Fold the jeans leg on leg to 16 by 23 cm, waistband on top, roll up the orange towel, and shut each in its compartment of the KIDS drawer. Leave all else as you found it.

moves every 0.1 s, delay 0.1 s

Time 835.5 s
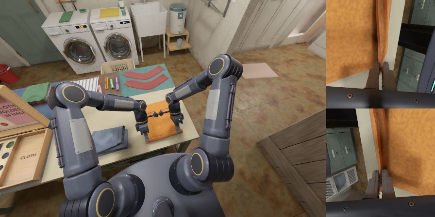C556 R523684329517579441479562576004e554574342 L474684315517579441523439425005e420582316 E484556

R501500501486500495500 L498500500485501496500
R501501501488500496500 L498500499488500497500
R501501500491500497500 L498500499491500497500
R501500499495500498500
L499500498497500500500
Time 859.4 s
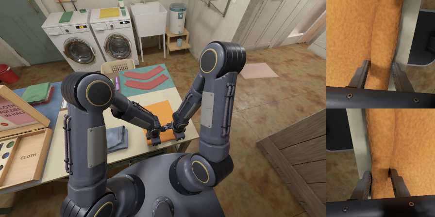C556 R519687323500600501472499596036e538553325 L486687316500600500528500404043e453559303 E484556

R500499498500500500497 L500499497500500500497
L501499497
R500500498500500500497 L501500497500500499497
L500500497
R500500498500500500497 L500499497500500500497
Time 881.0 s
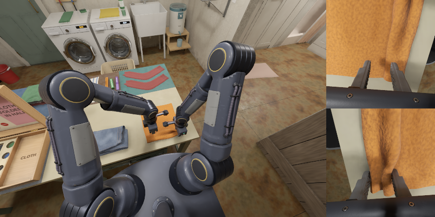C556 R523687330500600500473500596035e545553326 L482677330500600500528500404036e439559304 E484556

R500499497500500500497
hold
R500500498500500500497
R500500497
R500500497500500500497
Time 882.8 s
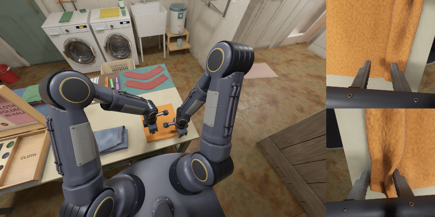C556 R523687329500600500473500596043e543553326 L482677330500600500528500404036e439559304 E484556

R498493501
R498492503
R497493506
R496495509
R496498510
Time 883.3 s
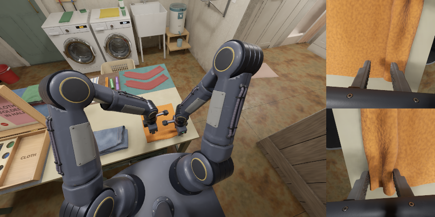C556 R522684331500600500473500596043e548552324 L482677330500600500528500404036e439559304 E484556

R496499512
R495500513
R495500514
R495500514
R496500512
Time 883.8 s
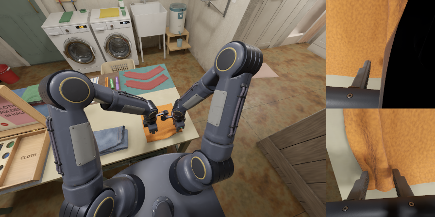C556 R520684338500600500473500596044e550554326 L482677330500600500528500404036e439559304 E484556

R497499510
R498497507
R498495503
R499490501
R499486500
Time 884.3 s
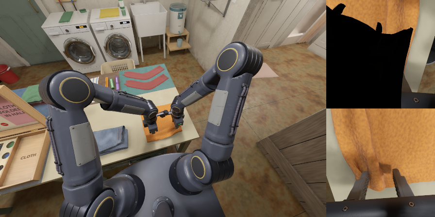C556 R519683342500600500472500596043e551555327 L482677330500600500528500404036e439559304 E484556

R500486499
R500489499
R500493499
hold
hold
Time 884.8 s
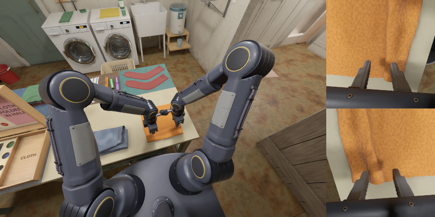C556 R519677343500600500472500596043e555552323 L482677330500600500528500404036e439559304 E484556

hold
R501501497499499500510
R502503495498499499500
R503506493498500499500
R503508493497500499500
R503509494497500499500
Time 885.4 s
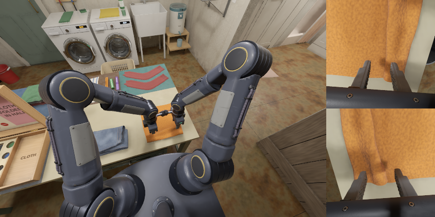C556 R520679341501600497472503596053e554553324 L482677330500600500528500404036e439559304 E484556

R501510497498500499500
R500511498
R500511498499500500500
R501509498
R501506499
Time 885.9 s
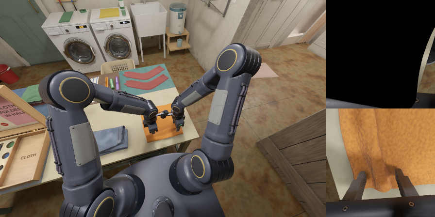C556 R520685340502600494472507596053e553557329 L482677330500600500528500404036e439559304 E484556

R499503499
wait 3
R500499499500500500497
R501499498500500500496
R501500497500500500508
R500500497
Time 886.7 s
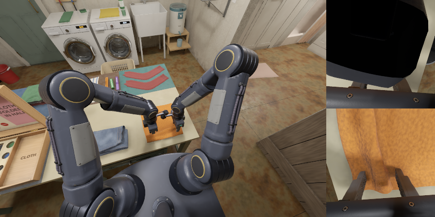C556 R521687339502600494472507596053e552558330 L482677330500600500528500404036e439559304 E484556

R500499497
R500499497500500500497
hold
R500500498
R501500497500500500508
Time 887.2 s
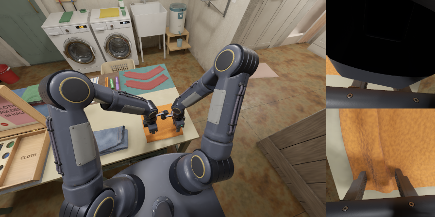C556 R521687338502600493472507596051e552558330 L482677330500600500528500404036e439559304 E484556

hold
R500499497500500500497
R500499497
hold
R500500497
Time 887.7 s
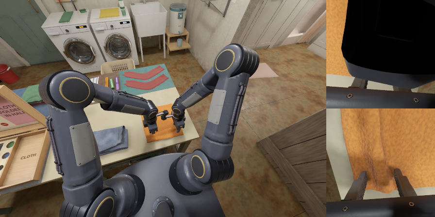C556 R521687338502600493472507596049e552557329 L482677330500600500528500404036e439559304 E484556

R500500497
R500500497500500500497
R501499497
R501499497500500500497
hold
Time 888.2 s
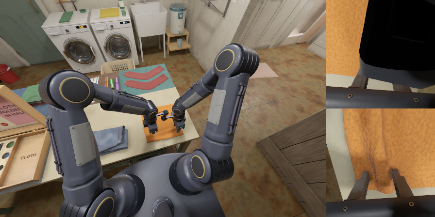C556 R521687337502600493472507596042e552557329 L482677330500600500528500404036e439559304 E484556

R500500498500500500497
R500500497
R500500497501500500497
R500499497
R500499497500500499497
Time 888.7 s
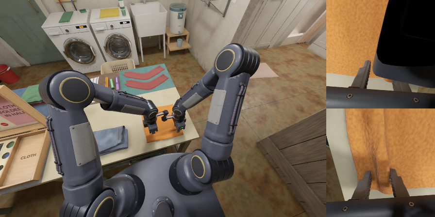C556 R522687336502600493472507596034e551557329 L482677330500600500528500404036e439559304 E484556

hold
R500500498500500500497
R500500497
R501500497500500500497
hold
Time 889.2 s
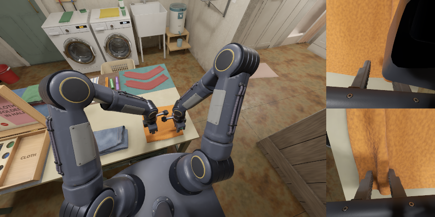C556 R522687335502600493472507596028e551556329 L482677330500600500528500404036e439559304 E484556

R500500499500500500497
hold
R499499499500500500497
hold
R500500499500500500497
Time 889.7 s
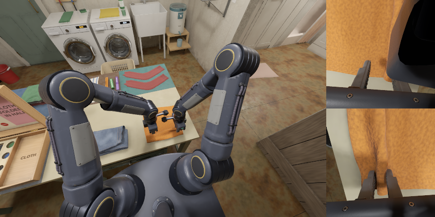C556 R522687335502600493472507596019e551556329 L482677330500600500528500404036e439559304 E484556

R500500499
R500498499
R500497499
R500495499501500500503
R499493499
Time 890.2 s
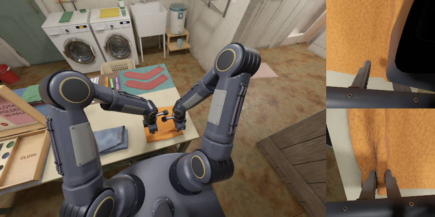C556 R522686335502600493472507596016e552556328 L482677330500600500528500404036e439559304 E484556

R499494499
R499496499
hold
hold
R500499499
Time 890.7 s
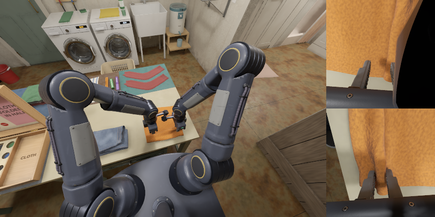C556 R522684335502600494472507596019e553555326 L482677330500600500528500404036e439559304 E484556

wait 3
R500499499500500500490
R500499499500500500490
R500499500500500500490
hold
R500500499500501500495
R499500498500501500495
R499500498500500500500
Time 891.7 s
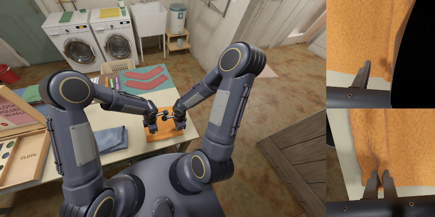C556 R522684335502600493472507596009e553555326 L482677330500600500528500404036e439559304 E484556

R500499499
hold
hold
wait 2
R500499498499500499500
R500497496498500499500
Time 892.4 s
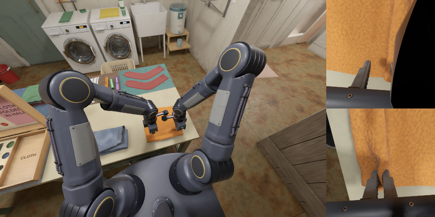C556 R522684335502600493472507596009e553555326 L482677330500600500528500404036e439559304 E484556

R501496494496500499500
R502496492495500499500
R503497490493500498500
R503498488492500498500
R502499489492500498500
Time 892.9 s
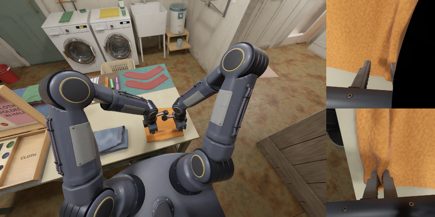C556 R523682332504599487473514595009e555555327 L482677330500600500528500404036e439559304 E484556

R502500491494500498500
R501500494497500499500
R500500496
hold
hold
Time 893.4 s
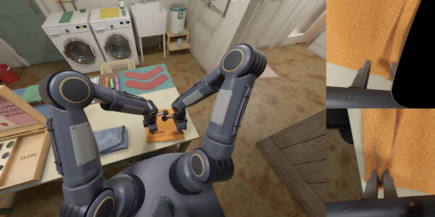C556 R524682328506597477473524593009e556557328 L482677330500600500528500404036e439559304 E484556

hold
hold
R500499499500500500527
hold
hold
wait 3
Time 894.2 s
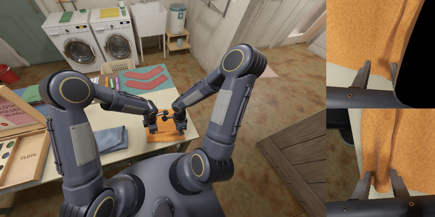C556 R524682328506597477473524593036e556557328 L482677330500600500528500404036e439559304 E484556

hold
hold
R499500501501500500500
R498501503504500500500
R496501507508500502500
R495501510511500503500
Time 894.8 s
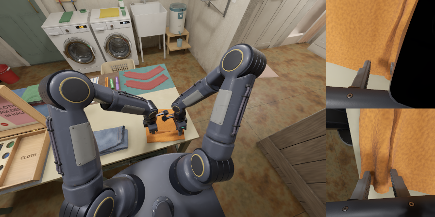C556 R524683329506598479473522594036e555557328 L482677330500600499528500404036e439559304 E484556

R495501514512500503500
R494501516512500503500
R494500516509500503500
R494500515
R496499512502500500500
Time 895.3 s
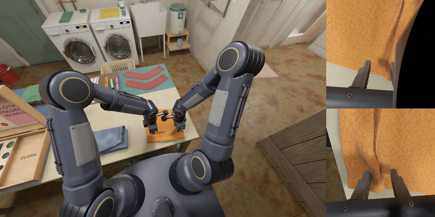C556 R521684337501600498472502596036e551554326 L482677330500600500528500404036e439559304 E484556

R498496507
R499491502
R500486500
R500484499
R500485499
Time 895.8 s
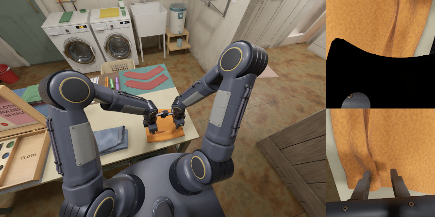C556 R520680340501600500472500596036e553553324 L482677330500600500528500404036e439559304 E484556

R499490499
R499495499
hold
hold
R500499505500501500530 L500498507500501500530
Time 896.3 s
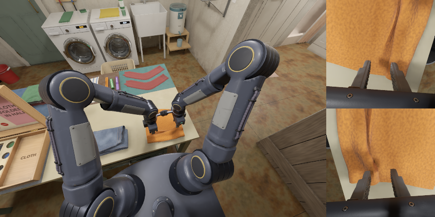C556 R520676340501600500472500596036e555550321 L482677330500600499528500404036e439559304 E484556

R499497512500502500500 L500497516500503500500
R499496519500504500500 L500496525500504500500
R499495525500505500500 L500494532500505500500
R499495527500505500500 L500493535501506500500
R498495528500505501500 L500493536501505500500
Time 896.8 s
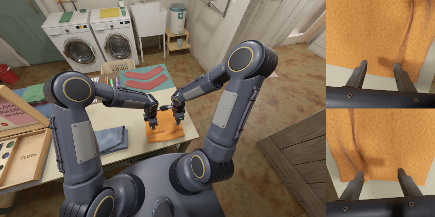C556 R520675347501600500476500597061e556552322 L482676339500600499524499403049e438562307 E484556

R498495527500506501500 L501493535500505500500
R499494527501506500500 L500494536500506500500
R499494527501506500500 L500494535501506500500
R498495526500505500500 L501493533501505500500
R499496522500504500500 L500494528501504500500
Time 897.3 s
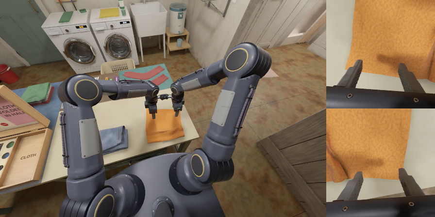C556 R519672363500600500488500599066e557555326 L483673360500600499512499401066e438571313 E484556

R499497515501503500500 L499497519501503500500
R499497507 L499498510
hold
R499499499500500500500 L500499499
hold
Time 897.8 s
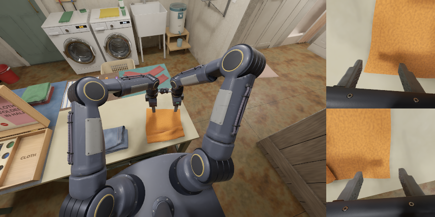C556 R519671371500600500492500600066e556557328 L483671369499600500507500400066e439575316 E484556

hold
R499504498 L498504499500501500500
R498510498500501500500 L497510499499502500500
R497517497499503499500 L495517499498504500500
R497520496498503499500 L494520499498505499500
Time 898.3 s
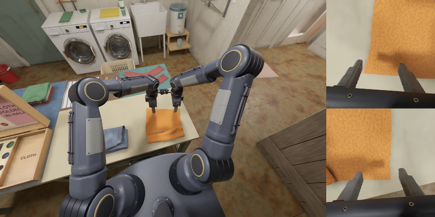C556 R518673371499600500493500600066e555559330 L482673370499600500506500400066e439576317 E484556

R497522496498503500500 L494523498498505499500
R497522497499503500500 L494522498499504500500
R498518497499503500500 L495518498499503500500
R498513497499502500500 L496512498499503500500
R499506498 L498506499
